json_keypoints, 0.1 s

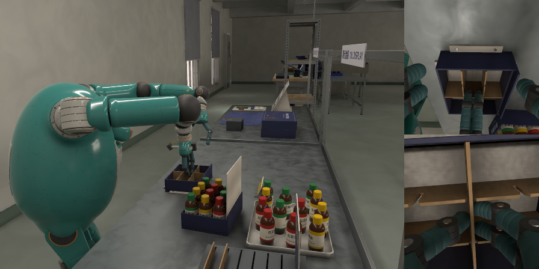R 431 20 56, 9 3 -100, 54 84 7, 1, tips 0 -9 145, 12 9 147, -12 9 147. L 520 165 149, -22 -33 -92, 82 -58 1, 90, tips 0 54 146, 12 -53 147, -12 -53 147. Base. Camera 51 -1280 558, 31 92 -24, 94 -33 -2
{"right": {"points": [420.5, 16.2, 175.0, 425.5, 11.5, 54.8, 436.6, 28.7, 56.3], "thumb": [0.0, -9.0, 145.2], "index": [11.5, 8.6, 146.8], "middle": [-11.5, 8.6, 146.9]}, "left": {"points": [546.5, 205.6, 259.3, 564.8, 133.7, 150.1, 474.8, 197.2, 148.8], "thumb": [0.0, 54.4, 145.6], "index": [11.5, -52.7, 146.9], "middle": [-11.5, -53.0, 146.7]}, "base": [0.0, 0.0, 0.000]}

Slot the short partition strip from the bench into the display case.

{"right": {"points": [420.5, 15.9, 174.0, 423.5, 8.0, 53.5, 438.5, 31.3, 55.6], "thumb": [0.0, -14.1, 144.7], "index": [11.5, 13.2, 146.4], "middle": [-11.5, 13.2, 146.4]}, "left": {"points": [546.7, 205.6, 259.6, 565.0, 133.7, 150.4, 475.0, 197.1, 149.0]}}
